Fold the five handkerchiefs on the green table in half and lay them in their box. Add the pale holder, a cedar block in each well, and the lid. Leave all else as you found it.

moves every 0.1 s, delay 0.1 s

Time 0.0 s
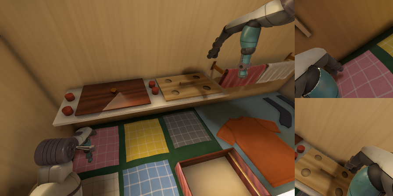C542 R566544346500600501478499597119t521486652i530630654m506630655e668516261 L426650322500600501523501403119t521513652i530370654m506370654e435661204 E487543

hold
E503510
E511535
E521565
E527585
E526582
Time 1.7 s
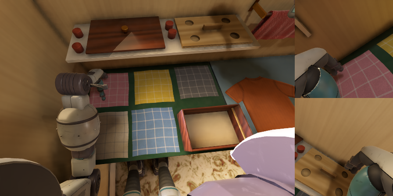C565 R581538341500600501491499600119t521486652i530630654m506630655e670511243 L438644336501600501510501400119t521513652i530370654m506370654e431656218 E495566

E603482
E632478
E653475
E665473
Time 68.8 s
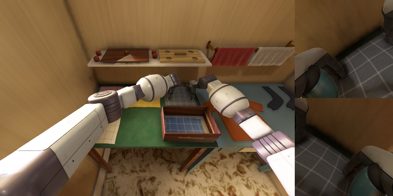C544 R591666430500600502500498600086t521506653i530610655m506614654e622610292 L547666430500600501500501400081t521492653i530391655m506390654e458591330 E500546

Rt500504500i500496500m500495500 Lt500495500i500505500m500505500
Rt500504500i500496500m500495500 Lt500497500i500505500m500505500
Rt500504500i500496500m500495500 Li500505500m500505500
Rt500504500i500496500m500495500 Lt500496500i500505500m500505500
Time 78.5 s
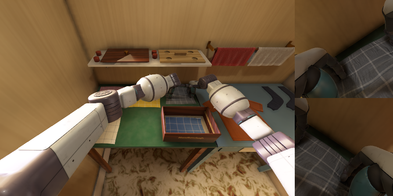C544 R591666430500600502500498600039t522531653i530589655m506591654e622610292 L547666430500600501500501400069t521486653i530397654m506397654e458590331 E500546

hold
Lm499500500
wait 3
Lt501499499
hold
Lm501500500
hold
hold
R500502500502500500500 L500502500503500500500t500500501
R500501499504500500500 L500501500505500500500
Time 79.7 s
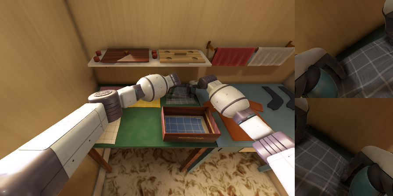C544 R591666430500600502500498600039t522531653i530589655m506591654e622610292 L547666430500600501500501400069t522486653i530397654m506397654e458590331 E500546

R500501498506500500500 L500501499506500500500
R500500499506500500500t500493500i500503500m500501500 L500502499506500500500
R501501499504500500500t500488500i500506500m500504500 Lt500500499
Rt500483500i500509500m500508500
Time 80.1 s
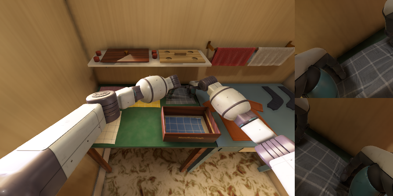C544 R591665429500600508500492600040t521529653i530590655m506591654e623612289 L547665430500600508500508400069t521487654i530397654m506397654e455591331 E500546

Rt500481500i500511500m500510500
Rt500482500m500508500
Rt500486499
Rt500490499
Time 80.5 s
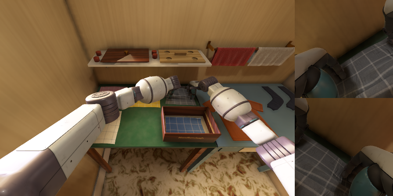C544 R591665429500600509500491600069t521512653i530601655m506601654e624612288 L547665430500600509500509400070t521487653i530397654m506397654e455592330 E500546

Rt500494500
Rt500498500 Lt500499501
R500503498t500500501 L500503499
R500503496t500502500 L500503496
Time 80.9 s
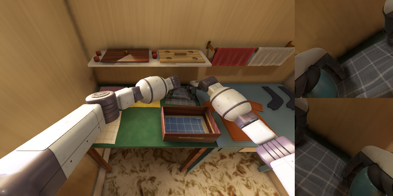C544 R591665429500600509500491600077t521505653i530602655m506603654e624612288 L547665430500600508500508400070t521487653i530397654m506397654e455592330 E500546

R500503494t500502501 L500504494
R500503491t500502500 L500504492t500502500
R500503489t501501500 L500504490t500504500
R500503489t501500500 L500504488t500506500
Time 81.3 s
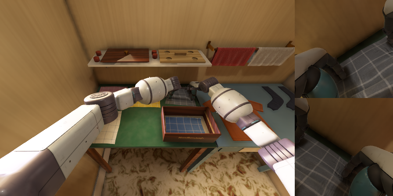C544 R591665427500600509500491600070t521512653i530603655m506603654e625613286 L547665427500600509500509400065t522482653i530397654m506397654e453592330 E500546

R501503489 L500504488t500507500
R501503488 L501504488t500507500e492502500
R501503488 L500504488t500507500e492501500
R500503489 L500504488t500507500
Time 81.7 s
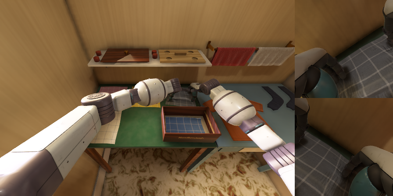C544 R591665422500600509500491600068t522514653i530603655m506603654e628613282 L547665423500600509500509400067t521484653i530397654m506397654e450593330 E500546

R500503490 L500504489t500508500
R500503490t500496500 L501504490
R500503491 L501504491
R501503494 L500504493
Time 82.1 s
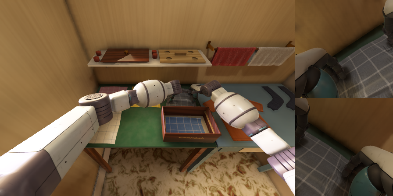C544 R591665418500600509500491600068t522514653i530603655m506603654e630614279 L547665419500600509500509400070t521487653i530397654m506397654e447594330 E500546

R500503497 L500504496
R500503498t500496500
hold
hold
R500503500
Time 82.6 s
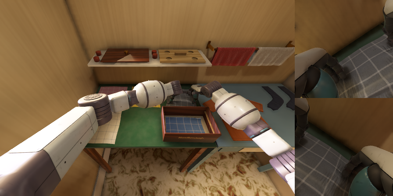C544 R591665417500600509500491600069t522513653i530603655m506603654e631614278 L547665418500600509500509400070t521487653i530397654m506397654e446594329 E500546

L500502499
L500499499
L500495499
L500492499501500500500t500501500
Rt499497501 L500493496t500497500
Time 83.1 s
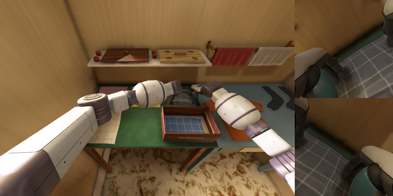C544 R591665417500600509500491600070t522513653i530603655m506603654e631613278 L547664417500600509500509400074t521492653i530397654m506397654e446594329 E500546

L500497490t500496500
L501500486t500496500
L501501485e493501499
L501502487e495500500
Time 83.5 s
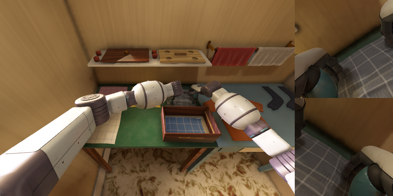C544 R591665417500600509500491600069t521513654i530603655m506603654e631613278 L547662413500600510500510400071t522488653i530397654m506397654e444595329 E500546

L500505491
Rt500497499 L500509494
L500510497
L500507498
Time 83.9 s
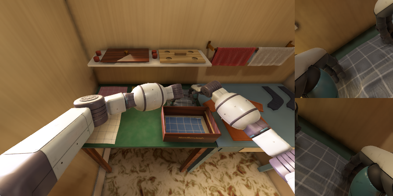C544 R591665417500600509500491600070t521513654i530603655m506603654e631613278 L547665409500600510500510400070t522487653i530397654m506397654e442596328 E500546

hold
Rt499498500
L500504500
Rt499499500
hold
L500504497t500502500
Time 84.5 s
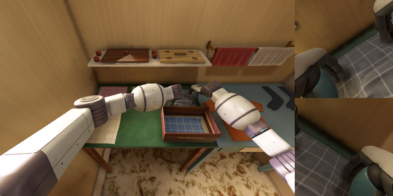C544 R591665417500600509500491600070t521512653i530603655m506603654e631614278 L547665409500600509500509400069t521486653i530397654m506397654e442596328 E500546

Rt500499500 L500504494
L500504491
L500504491t500504501
L500504491t500505501
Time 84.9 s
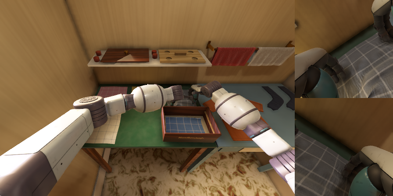C544 R591665417500600509500491600070t521512653i530603655m506603654e631614278 L547665407500600509500509400067t521484653i530397654m506397654e441597328 E500546

L500504491t500506501
Lt500507500
Rt500500501 L501504497t500507500
Lt500508500
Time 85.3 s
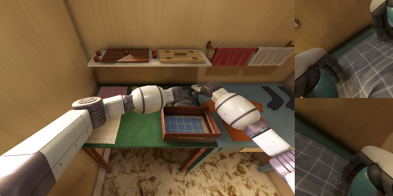C544 R591665417500600509500491600070t521512653i530603655m506603654e631614278 L547665405501600509500509400067t521484654i530397654m506397654e440598327 E500546

hold
L500504499t500507500
hold
R500501500t500500499 L500500500t501507499
R500495500498499500500 L501494501500500501500e500494503
R500492501496499500500t500496499i500503500m500503500 L501491505499500500500t500508499i500497500m500497500
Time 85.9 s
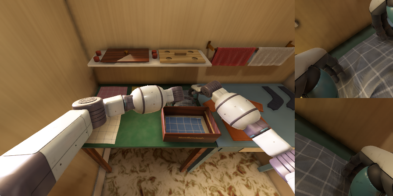C544 R591665417500600509500491600069t521513653i530603655m506603654e631613278 L547665404500600509500509400073t522490653i530397654m506397654e440597327 E500546

R500491502496500500500t500496500 L501491509498500500500t500501500
R500496501497500500500t500497500i500503500 L500497513497500500500t500498500
R500498502497500500500t500499500 L500498519497500500500t500496500
R502499503497500500500 L501499525496500500500
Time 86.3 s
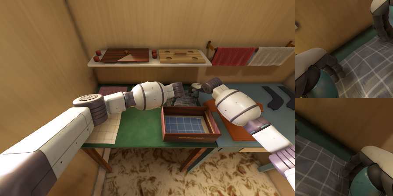C544 R591662417500600504500496600075t521510653i530606655m506605654e631611280 L547662408500600506500506400078t522493653i530394654m506394654e442595329 E500546

R501500503 L501500529496500500500e518490505
R501500502 L501501523497500500500e516491504
L500500513
hold
